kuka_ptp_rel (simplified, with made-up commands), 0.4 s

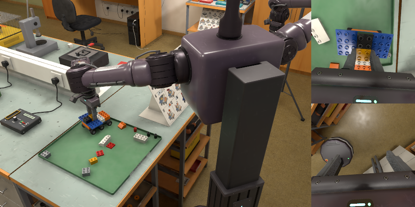R joints -5 117 -3 106 -73 23 110, 388 -476 301, 0 0 -100, 0 -100 0, 110. L joints 66 58 -82 66 -73 -6 31, 507 437 79, 0 0 -100, 91 42 0, 30. Torso joints 814. Base. Camera -724 498 970, 78 -25 -57, -32 -95 -3

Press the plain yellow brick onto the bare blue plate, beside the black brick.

R: PTP_REL {A1 1.08, A2 -0.31, A3 -0.90, A4 0.17, A5 -0.17, A6 -0.17, A7 -0.35}
L: PTP_REL {A1 0.87, A2 1.04, A3 0.70, A4 2.11, A5 -1.53, A6 -0.44, A7 1.20}
L: GRIP(45.3)
